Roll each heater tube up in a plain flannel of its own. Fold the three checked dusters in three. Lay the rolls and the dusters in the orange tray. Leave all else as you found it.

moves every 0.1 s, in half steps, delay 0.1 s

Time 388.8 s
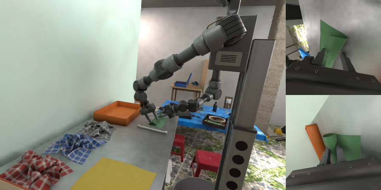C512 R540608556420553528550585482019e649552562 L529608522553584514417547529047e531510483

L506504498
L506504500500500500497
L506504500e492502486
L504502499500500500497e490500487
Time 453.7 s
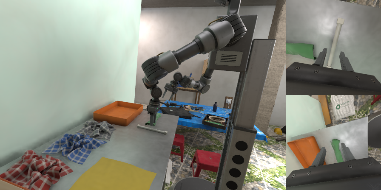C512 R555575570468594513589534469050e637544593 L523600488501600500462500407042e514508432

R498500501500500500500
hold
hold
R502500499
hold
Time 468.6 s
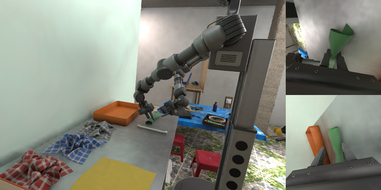C512 R542601551431561539558579479054e578518589 L526609528553584514417547530020e534509487

hold
R514486507494496496500
R528470515488490492500
R538458526481486486500
R541452531479486480500
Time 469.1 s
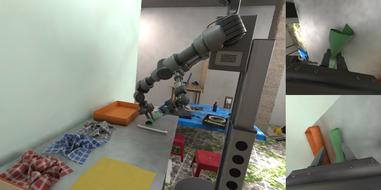C512 R546597553432566532562575478054e577511599 L526609527553584514417547530020e534509487

R530458527483492479500
R515466520487496479497
R503474514491498482500 L500500500
R497482514495500487500 L500500500501498502500
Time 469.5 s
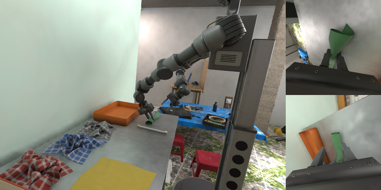C512 R551589558440577521573563473054e589510614 L526609528553584514417547530020e534509487

R493486509496500491500
R489486504497500493500 L497498499501500502500
R488486507497500493500e608580452
R487484510497500493500 L497496499501500502500
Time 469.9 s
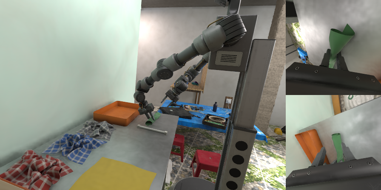C512 R549586560448584518579555472051e622531612 L526609528552584515416546530020e533508486

R492484516499500492500 L501496497501500504500
R490482517498500490500 L503498497500500504500e479492480
R489486520497502488500e553568343 L503500497500500504500e475492476
R492488518497502486500e524546350 L499496496502500506500e474492472
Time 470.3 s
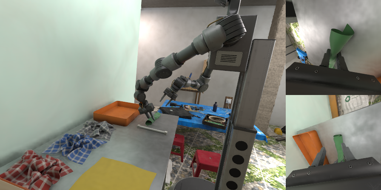C512 R548583564455588515583548471051e640549582 L526609528549586515415544530020e528507483

R490486517497502488500e492524374 L494490500503500507500e475492469
R485486517497502486497e467512386 L493486505504500509497e472492462
R479480522494502481500e437502392 L491480506506500515497e462492444
R477478522492502480500e420492409 L491476504508500520497
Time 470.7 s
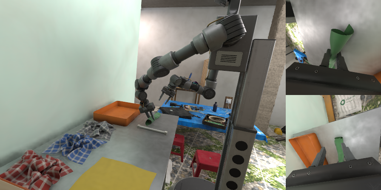C512 R546581567463592513587539469051e638552561 L525607528545588517413538531020e524506477

R479482513493500483497 L492476501509500522497
R485488506497500488500 L494478500508500520497
R493492503500500494497 L497480503507500519497
L498480505508500520497
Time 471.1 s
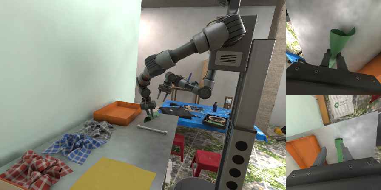C512 R543578571476597509591526468042e624550548 L523602528529593522408521533020e515504462

L497478503508500520497
L497478499508500520497
L497480499508500520497
L498484501508500520497
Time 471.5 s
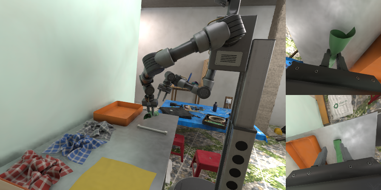C512 R543578571476597509591526468042e624550548 L523597529515595528406505534020e513502454

L499490503507500517497
L503498501505500513497
L506504498505500513497
L509510494504500511500
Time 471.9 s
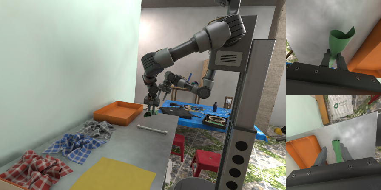C512 R543578571476597509591526468042e624550548 L523596529503595532406492534020e512503451

L515514494504500511500
L519518494504500509500
L521520494504500509500e509514494
L519520493503500507500
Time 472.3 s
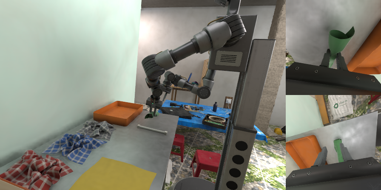C512 R542578571476597509591526468042e624550548 L526599528496594535407483533020e514507449

R500500500 L519518494502500506500
L519518493501500504500
L519518493501500504500
L519518493
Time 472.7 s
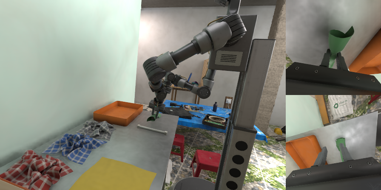C512 R542578571476597509591526468042e624550548 L530603526492593536408479533020e516510448

L519518494501500502500
L521518494501500502500
L520518492501500504497
L517516493501500504497
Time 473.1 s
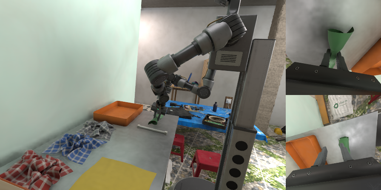C512 R542578571476597509591526468042e624550548 L534607525491593537408478533020e518513447

L515514494
L516512496
L510510498
L506506498
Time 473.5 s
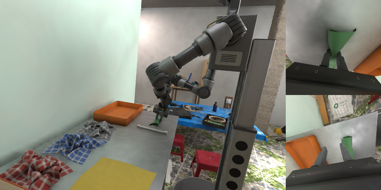C512 R542578571476597509591526468042e624550548 L537610524489592537409476533020e520516446

hold
hold
hold
R503504497499500498506 L500502500500500500510
R508508493499500496514 L500500500500500500515
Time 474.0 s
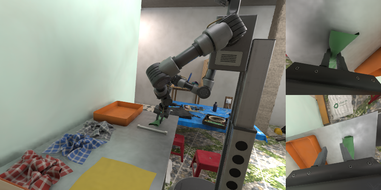C512 R542578571476597509591526468042e624550548 L537610523489592537409476533020e520516446

R513514488498500494500
R515520483497500493509 L500498500500500500514
R516522481497500493500 L500496500
R518524480497500493508 L502494499497500499509
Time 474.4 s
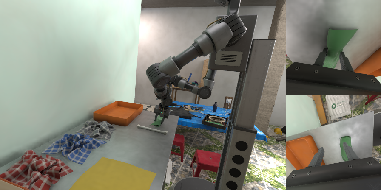C512 R545581568480598507592521467063e625550547 L537610523489592537409476533044e520516446

R521528477496500491500 L502488499495500498500
R522530474496500489508 L503480497492498497510
R523534471496500489500 L504474494490498496500
R525534471496500489508 L506472493487498494509
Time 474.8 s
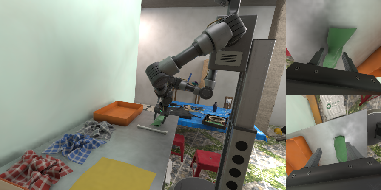C512 R549587564486599505593515467079e627551546 L538608523490593534408478533063e519514447

R523534471496500489500 L508476493484498493500
R520532475496500489506 L507480491483498494509
R517528478496500489500 L508488488483498494500
R514524481496500491504 L510494487482498492508
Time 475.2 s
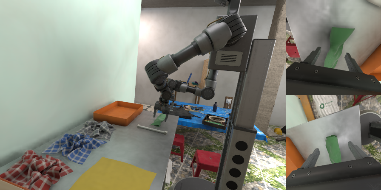C512 R554595557495600501594505466093e630551545 L539602521494597523407487534081e518511453

R510522483497500493500 L512498482479498491500e500488539
R512522487499500492504 L516500481479500491508
R510520487497500493500 L516502481479500491500
R509518490498500494504 L516502481481500490508
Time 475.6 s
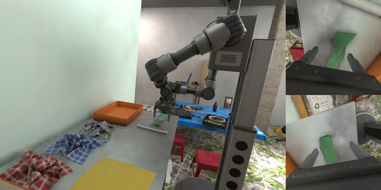C512 R557600554502600500594498466101e630551545 L542602517500600509406498534097e519509461

R505514491499500496500 L513500484484500493500
R504508494499500496500 L508500488490500496500
L505500496495500498500
hold
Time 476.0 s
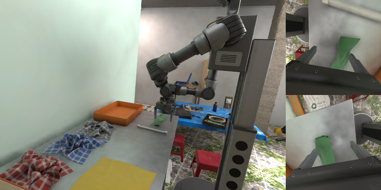C512 R558602552505600498594495466105e629551545 L544602514505600499406505534105e520509464

R500500500
hold
R500502500
R500506500 L499506498
R499512498 L496514495
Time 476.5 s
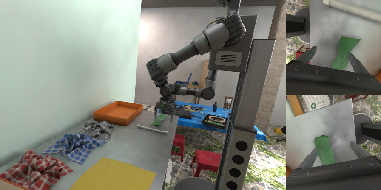C512 R558602552505600498594495466105e629551545 L545602514505600498406505534105e520509464

R499520496 L495520493
R498524494 L497524493
R500524496 L498524494
R501520497 L497522497
